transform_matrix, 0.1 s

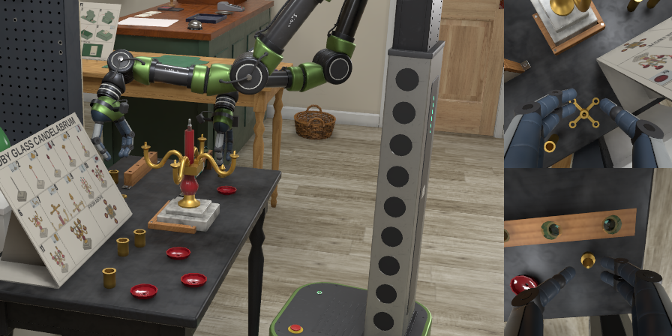R 403 165 799, 0 0 -100, 16 -99 0, 34, tips 0 -26 146, 12 25 147, -12 25 147. L 571 497 882, -27 14 -95, 43 90 0, 32, tips 0 25 145, 12 -24 146, -12 -24 147. Base. Camera -439 2148 1491, 33 -89 -32, -93 -36 3
right matrix: 0.987 0.158 0.002 0.403 0.158 -0.987 0.002 0.165 0.003 -0.001 -1.000 0.799; gripper: 0.034; thumb: 0.000 -0.026 0.146; index: 0.012 0.025 0.147; middle: -0.012 0.025 0.147
left matrix: -0.859 0.433 -0.273 0.571 0.411 0.901 0.136 0.497 0.305 0.004 -0.952 0.882; gripper: 0.032; thumb: 0.000 0.025 0.145; index: 0.012 -0.024 0.146; middle: -0.012 -0.024 0.147
base: 0.000 0.000 0.000

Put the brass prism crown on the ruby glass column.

right matrix: 0.987 0.158 0.002 0.403 0.158 -0.987 0.001 0.166 0.002 -0.001 -1.000 0.799
left matrix: -0.842 0.533 -0.085 0.608 0.531 0.846 0.049 0.479 0.098 -0.004 -0.995 0.831; gripper: 0.033; thumb: 0.000 0.026 0.145; middle: -0.012 -0.025 0.147
